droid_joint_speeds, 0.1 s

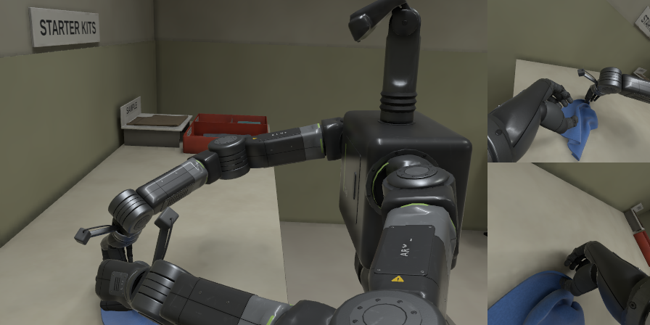R joints 80 3 -94 58 50 -93 104, 589 -61 29, -11 -3 -99, 67 -74 -5, 26, tips 15 26 124, 21 67 125, 4 67 125, -13 68 122, -27 70 110. L joints 79 72 -92 111 123 -16 24, 475 171 181, -5 -86 -50, -100 6 0, 28, tips 15 -25 124, 21 -69 125, 4 -68 125, -12 -69 122, -27 -71 109. Torso joints 282. Base. Camera 265 851 602, 4 -96 -29, -100 -5 4

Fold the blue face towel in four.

[-0.01, -0.01, 0.00, 0.02, -0.01, -0.02, 0.03, 0.79, -0.001, 0.025, 0.000, 0.000, -0.025, 0.000, 0.000, -0.026, 0.000, 0.000, -0.030, 0.000, 0.000, -0.026, 0.000, 0.00, 0.00, 0.00, 0.00, 0.00, 0.00, 0.00, 0.71, 0.000, 0.000, 0.000, 0.000, 0.000, 0.000, 0.000, 0.000, 0.000, 0.000, 0.000, 0.000, 0.000, 0.000, 0.000, 0.000, 0.000, 0.000, 0.00]
